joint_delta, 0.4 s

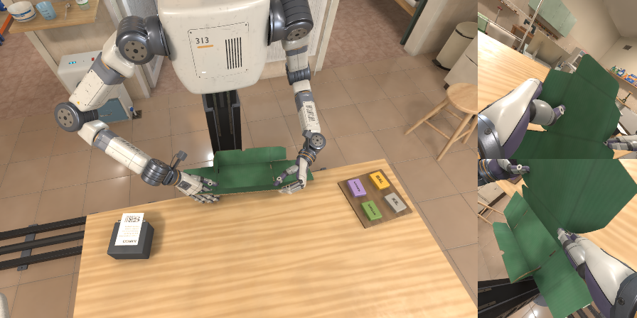R joints 2 54 -48 114 73 -52 20, 242 -132 862, -66 38 -65, 73 52 -44, 29, tips 55 104 74, 23 143 97, 4 153 102, -18 144 98, -40 123 86. L joints -27 17 -1 103 110 -39 -26, 376 126 925, 14 -96 -25, -99 -12 -9, 0, tips 21 -45 122, 18 -57 124, 6 -49 124, -11 -46 120, -27 -51 108. Torso joints 846. Base. Camera 804 -64 1762, -56 8 -82, 19 98 -4

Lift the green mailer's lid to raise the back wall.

R538437482488454463543499t500500500i504501499m500500500r500501499l500500500 L499495496500497502496500t498476486i502516494m499509496r500500500l500500500 B500500500
